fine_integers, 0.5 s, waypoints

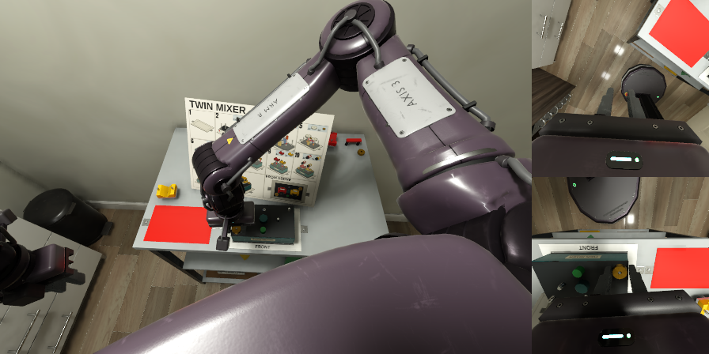R 359 -43 76, 0 0 -100, 37 93 -1, 30. L 341 302 192, 0 0 -100, 1 -100 0, 24. Base. Head -24 57. Camera 120 -26 688, 50 -22 -84, -40 -92 0
35880,-4259,7634,-5883,-30841,81,3040,34140,30231,19167,-31399,-133,40,2433,0,0,0,-4150,9939

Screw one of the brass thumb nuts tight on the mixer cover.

35872,-4269,7809,9885,-29736,53,3040,34119,30210,19172,-31390,-135,33,2433,3,3,-3,-4152,9939
